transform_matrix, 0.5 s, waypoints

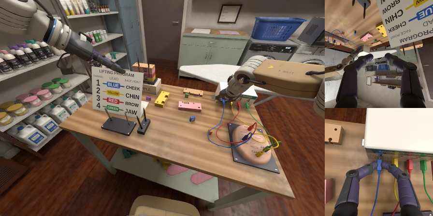R 659 -270 45, 55 -16 -82, -14 -98 10, 5, tips 0 -10 145, 0 12 146. L 467 221 292, 53 -49 -69, 68 74 0, 27, tips 0 22 146, 0 -21 147. Base. Camera 112 13 460, 72 10 -69, 14 -99 0
right matrix: 0.824 -0.143 0.549 0.659 -0.063 -0.985 -0.163 -0.270 0.563 0.100 -0.820 0.045; gripper: 0.005; thumb: 0.000 -0.010 0.145; index: 0.000 0.012 0.146
left matrix: -0.510 0.677 0.531 0.467 0.469 0.736 -0.488 0.221 -0.721 0.001 -0.693 0.292; gripper: 0.027; thumb: 0.000 0.022 0.146; index: 0.000 -0.021 0.147
base: 0.000 0.000 0.000

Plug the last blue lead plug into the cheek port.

right matrix: 0.821 -0.145 0.553 0.669 -0.064 -0.985 -0.163 -0.272 0.568 0.099 -0.817 0.045; gripper: 0.000; thumb: 0.000 0.015 0.130; index: 0.000 -0.027 0.119
left matrix: -0.510 0.677 0.530 0.467 0.469 0.736 -0.488 0.220 -0.721 0.000 -0.693 0.292
